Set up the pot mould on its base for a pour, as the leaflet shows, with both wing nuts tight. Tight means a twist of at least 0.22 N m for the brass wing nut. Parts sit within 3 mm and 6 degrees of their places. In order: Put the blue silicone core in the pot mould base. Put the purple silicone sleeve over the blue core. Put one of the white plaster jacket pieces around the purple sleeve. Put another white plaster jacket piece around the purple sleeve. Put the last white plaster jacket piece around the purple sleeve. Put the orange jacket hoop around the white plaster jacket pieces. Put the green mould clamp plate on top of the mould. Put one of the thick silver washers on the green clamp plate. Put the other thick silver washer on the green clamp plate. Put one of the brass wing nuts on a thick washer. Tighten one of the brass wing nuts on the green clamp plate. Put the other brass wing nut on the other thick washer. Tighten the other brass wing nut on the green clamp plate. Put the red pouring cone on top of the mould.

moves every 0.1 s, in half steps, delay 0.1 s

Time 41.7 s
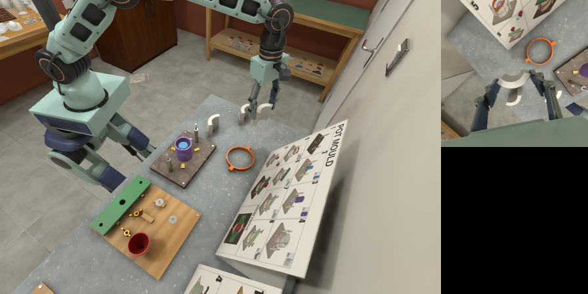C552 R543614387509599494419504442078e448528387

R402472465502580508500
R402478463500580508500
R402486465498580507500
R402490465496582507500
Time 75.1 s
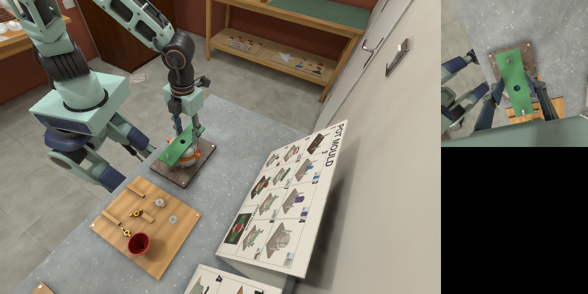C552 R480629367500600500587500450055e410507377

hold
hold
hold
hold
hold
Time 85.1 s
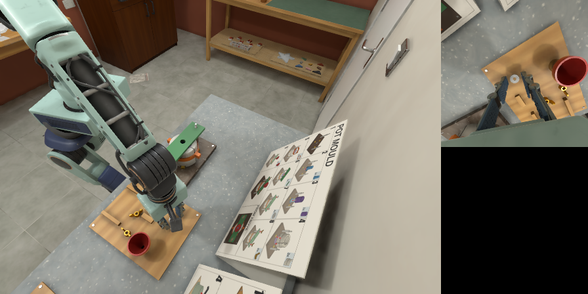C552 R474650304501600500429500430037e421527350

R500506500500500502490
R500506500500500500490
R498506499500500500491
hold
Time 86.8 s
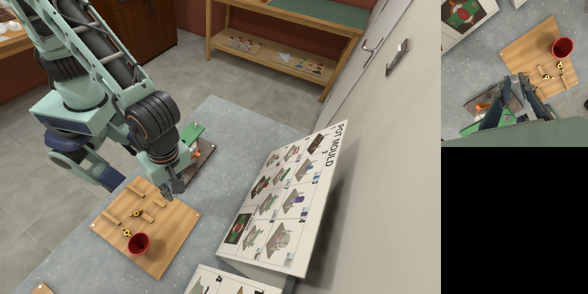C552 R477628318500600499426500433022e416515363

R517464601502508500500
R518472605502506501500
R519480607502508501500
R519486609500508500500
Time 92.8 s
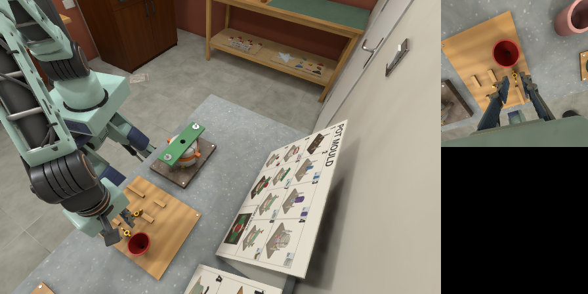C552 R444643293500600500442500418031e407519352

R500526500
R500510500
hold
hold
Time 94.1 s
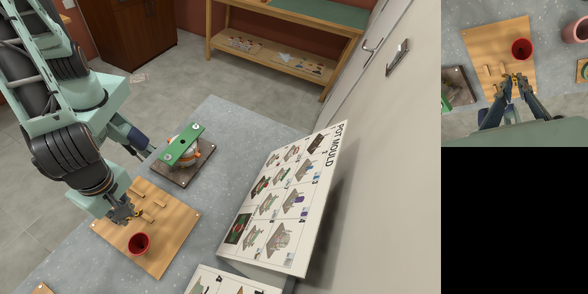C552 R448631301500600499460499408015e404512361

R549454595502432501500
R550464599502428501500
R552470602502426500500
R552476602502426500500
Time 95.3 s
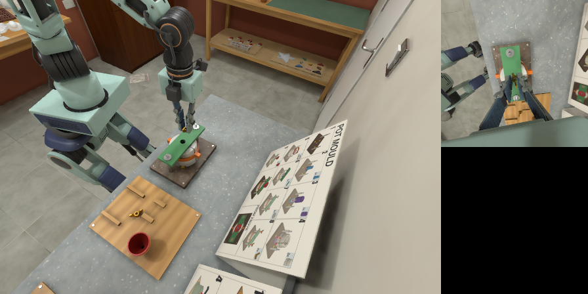C552 R480616365500600499593499463015e405504383

R523520544502468500500
R511512520501484498500
hold
hold
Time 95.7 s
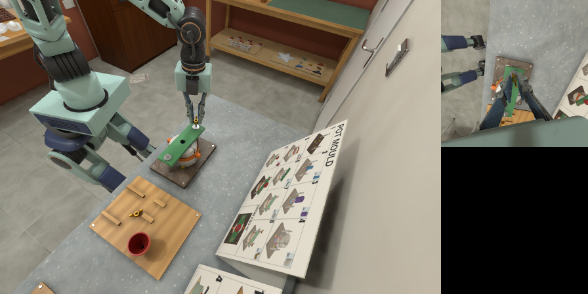C552 R487620378500600499600500496015e410506381

hold
R500502500
R498504500
R496508501502500501500
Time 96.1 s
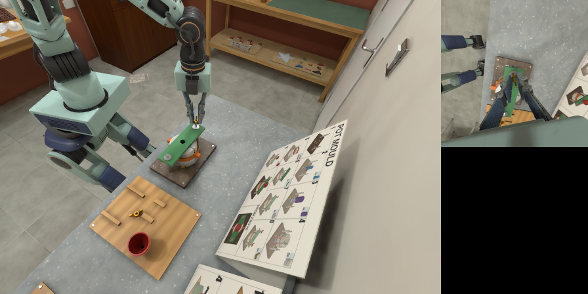C552 R487620379501600499600499496015e410506381

R496510501
R498510500
R500510500
R500510500
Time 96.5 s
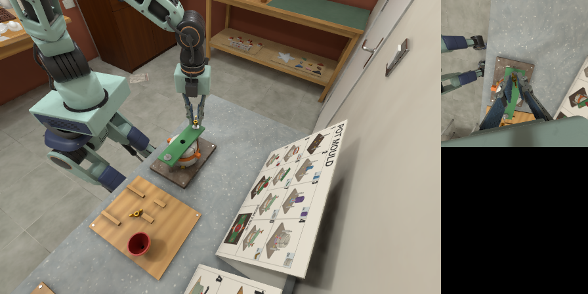C552 R486622379500600500600500496015e411506380

R500510500
R500508500
R500508500
R500510500
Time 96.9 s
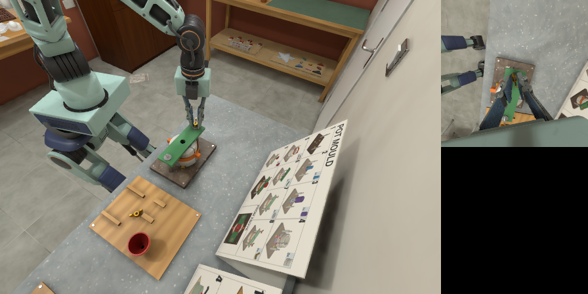C552 R486624379500600500600500496015e412507380

hold
R500500500
hold
hold
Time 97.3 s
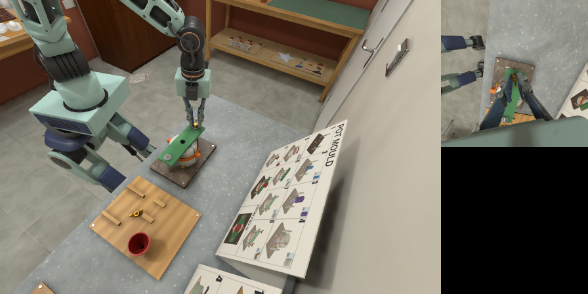C552 R487624379500600500600500496015e412507379

hold
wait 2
R498500499500518500500
R498502499500554500500
R498502499500582500500
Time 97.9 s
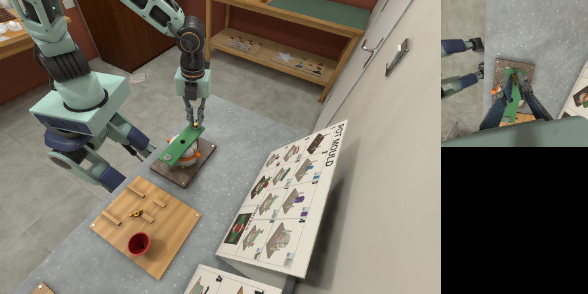C552 R487624379501600500599499485015e412507380

R498504499500592500500
R498504499500592500500
R498504499500594500500
R498502499500594500500
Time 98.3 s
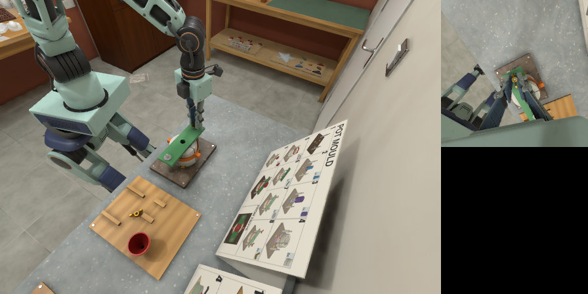C552 R487624379501600500568500427015e413506383

R496502499500594500500
R496502499500594500500
R496504501500578500500
R496504501500540500500
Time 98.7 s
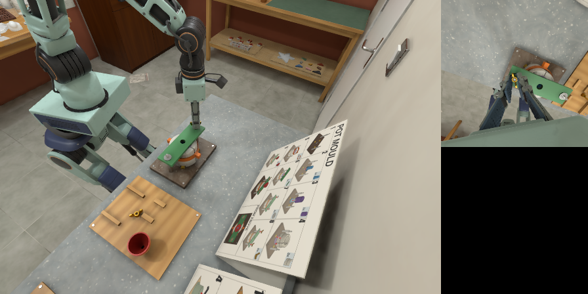C552 R487624379501600500513500401015e413506387

hold
hold
R500500500500500500500
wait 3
R500500500500500500511
hold
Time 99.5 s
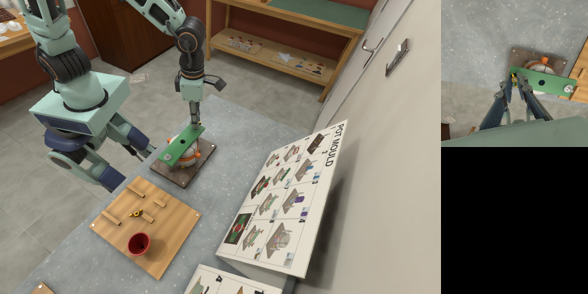C552 R487624379501600500496500400015e413506388

hold
hold
hold
R498488500
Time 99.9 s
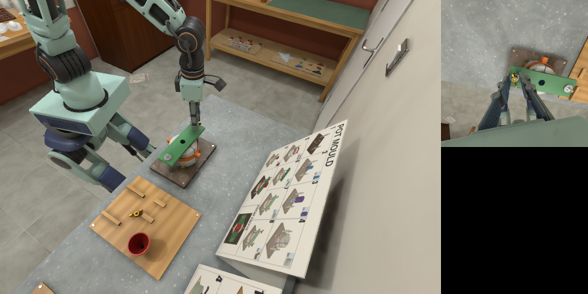C552 R487624379501600500496500400026e413506388

R498472500500500502474
R498470490
R498482476
R498494468
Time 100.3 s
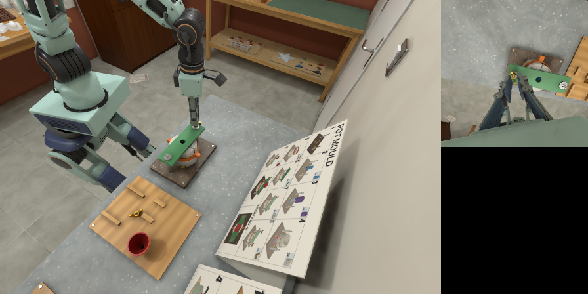C552 R486619377501600500496500400010e411505389

R498500468500502502500
R498502476
hold
hold
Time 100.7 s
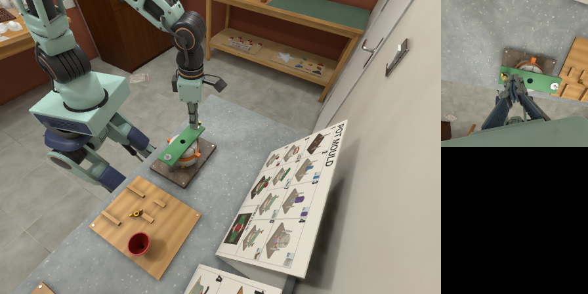C552 R486619371500600500495500400000e411505387

hold
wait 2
R502502501
hold
hold
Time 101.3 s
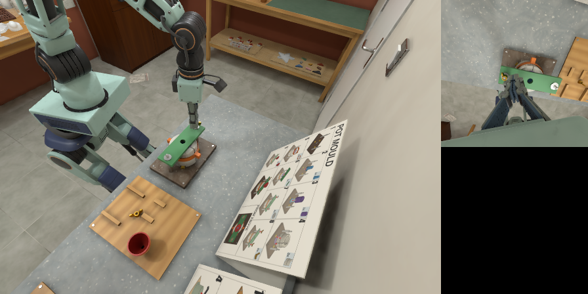C552 R486619372500600500495500400000e412505387

hold
R496510499500498500500
R488518503
R471516517500504500500
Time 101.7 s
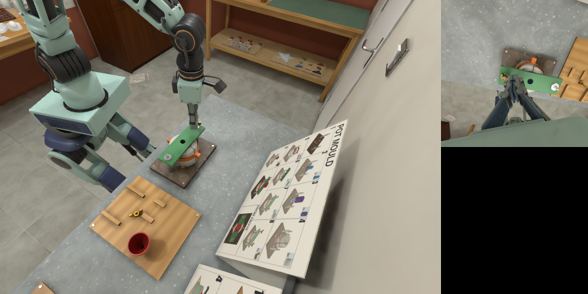C552 R485621372500600500496500400000e412505386

R462506536498510500500
R478502553498512500500
R504500559500512500500
R533502549502512500500
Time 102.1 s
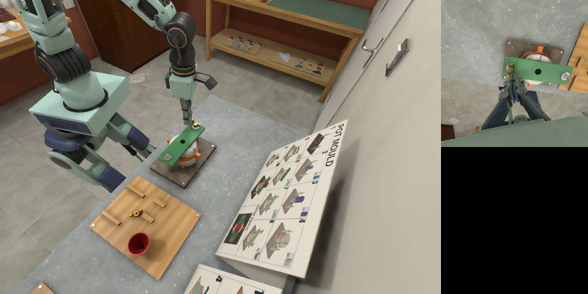C552 R480623380500600499489499401000e408504390

R554500528500512500500
R561500495500512500500
R554500468500510500500
R524502447502510500500
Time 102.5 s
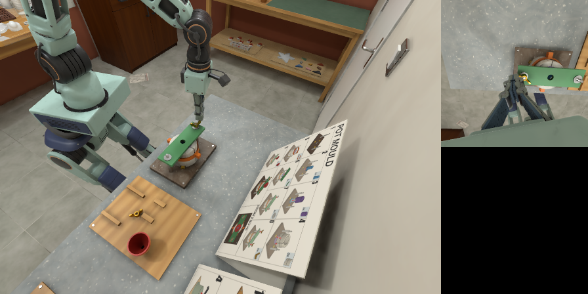C552 R490622384499600499481499402000e415506389

R497502439501512498500
R468500448500512498500
R447500468500512498500
R441500502498512500500
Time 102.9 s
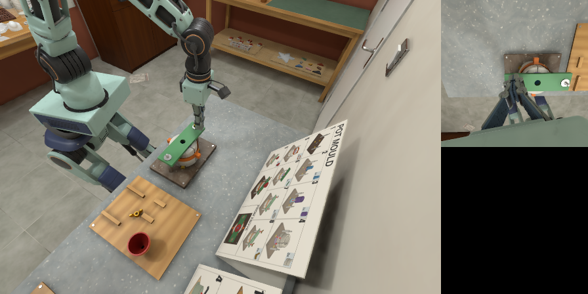C552 R489623372500600500472500404000e416507386

R446500530498512500500
R469500551500512500500
R500500558500512500500
R531502550500510502500
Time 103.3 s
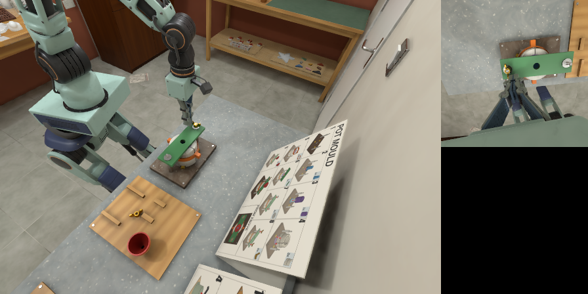C552 R480623378501600499464500407000e408503391

R552502534500510502500
R560500499500512500500
R553500472502512500500
R531500449502512500500
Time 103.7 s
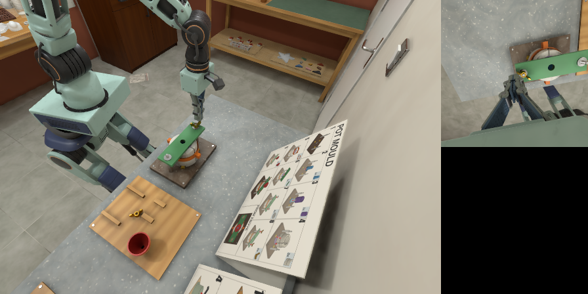C552 R490623384500600499455499411000e415506391

R503502437500512500500
R470500448500512498500
R448500466500512500500
R440500499498512500500
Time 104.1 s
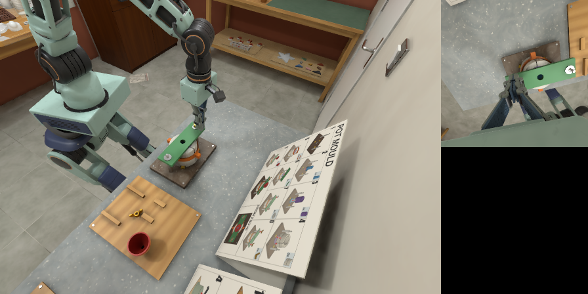C552 R489623373500600500447500415000e417507387

R447500528498510500500
R465500550500510502500
R494500559500512500500
R528502553500512500500
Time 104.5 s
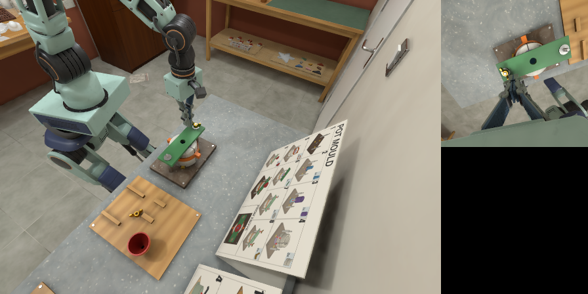C552 R480623379500600500440500420000e409504392

R549502537500512502500
R559500506500512502500e546518478
R557502473500512500500
R535500450501512498500
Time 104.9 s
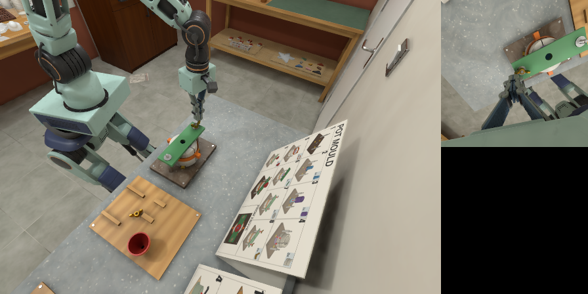C552 R490623384498600499432498426000e415506391

R507500438501510498500
R474500447500510498500
R451500463500512498500
R440500492500512500500
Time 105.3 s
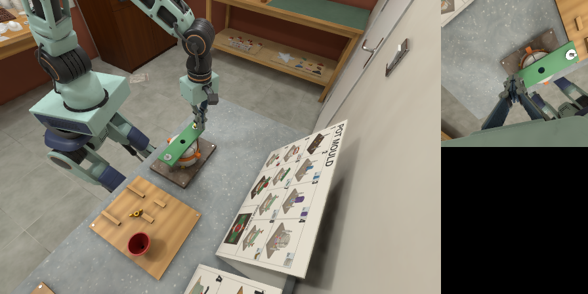C552 R490623373500600500426500432000e417507387

R444500522498512500500
R467500548498512500500
R490500560500510502500
R524502554500510502500
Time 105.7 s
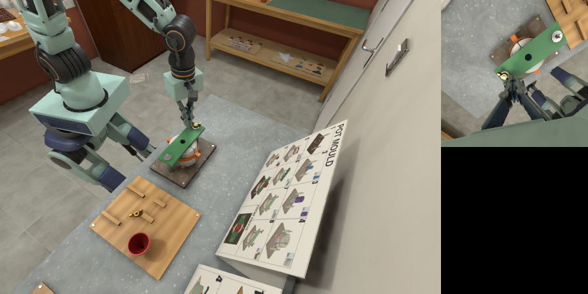C552 R480623379500600499420500440000e409504392

R547502540500512502500
R560500510500512500500
R557502480500512500500
R535502452502512500500
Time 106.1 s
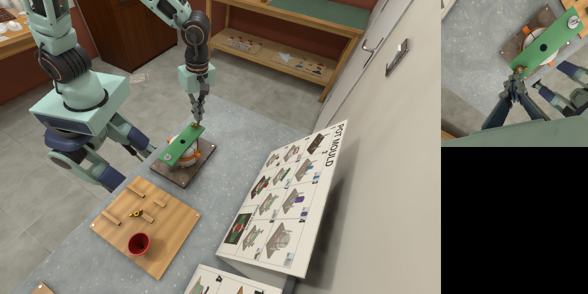C552 R488623385499600499416499446000e415506392

R518500442501510498500
R502500458
R498500484500502498500
hold
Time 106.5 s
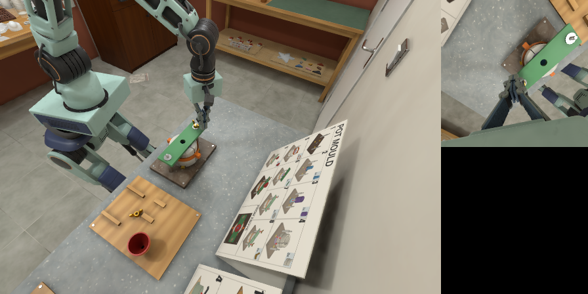C552 R493624375499600500412500452000e419508388

hold
R500488500
R496476501500500500517
R485476508
